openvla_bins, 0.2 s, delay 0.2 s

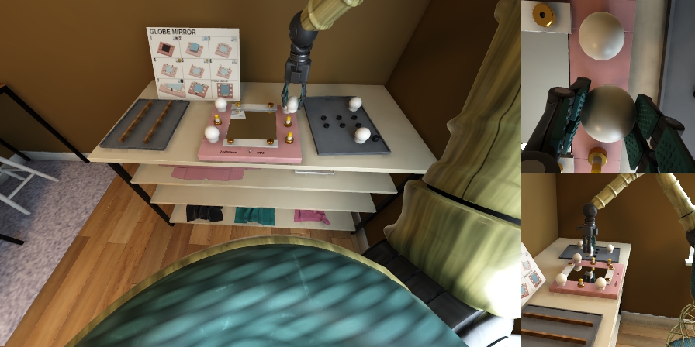R 127 -284 726, 0 61 79, 96 21 -17, 48. Base. Head -19 52. Camera 521, 0 -61 -79

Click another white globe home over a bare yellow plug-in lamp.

128 128 128 128 128 128 83 128 128 128 128 128
